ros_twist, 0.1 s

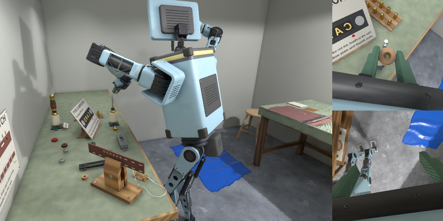R 326 -427 542, 0 0 -100, 0 -100 0, 110. L 523 61 267, 71 -7 -70, -10 -99 -1, 29. Base. Camera -532 1085 625, 50 -80 -33, -84 -54 2

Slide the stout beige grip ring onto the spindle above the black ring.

right_twist: {linear: {x: 0.000, y: 0.000, z: 0.000}, angular: {x: 0.00, y: 0.00, z: 0.00}}
right_gripper: {position: 0.110}
left_twist: {linear: {x: 0.043, y: 0.000, z: -0.007}, angular: {x: 0.00, y: 0.00, z: 0.00}}
left_gripper: {position: 0.017}
cmd_vel: {linear: {x: 0.000, y: 0.000}, angular: {z: 0.00}}
